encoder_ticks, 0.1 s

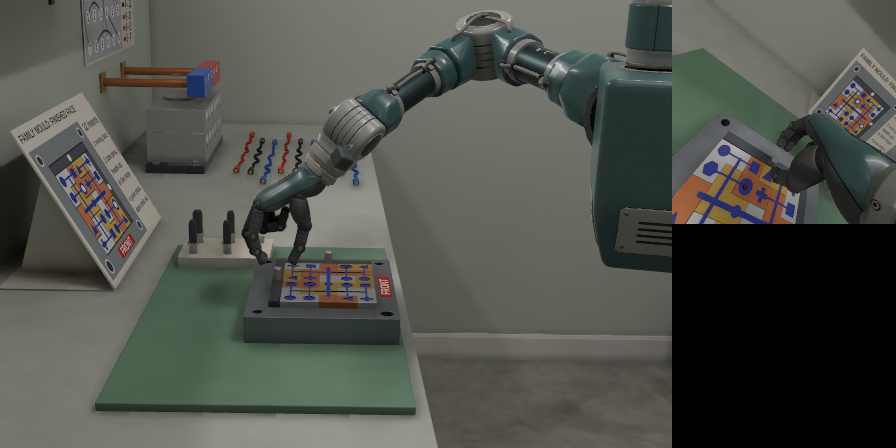R joints 106 51 -120 114 55 -45 67, 552 -118 950, 3 5 -100, 96 26 4, 31, tips 15 24 124, 24 69 125, 7 70 125, -10 41 63, -22 40 57. Torso joints 696. Base. Camera 162 1100 1382, 23 -93 -29, -97 -25 2
3259,2626,678,3350,2675,1534,2809,31,15,24,124,24,69,125,7,70,125,-10,41,63,-22,40,57,696,0,0,2048

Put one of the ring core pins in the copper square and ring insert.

3258,2627,677,3348,2676,1536,2807,31,15,23,124,24,69,125,6,69,125,-10,41,65,-22,40,59,696,0,0,2048
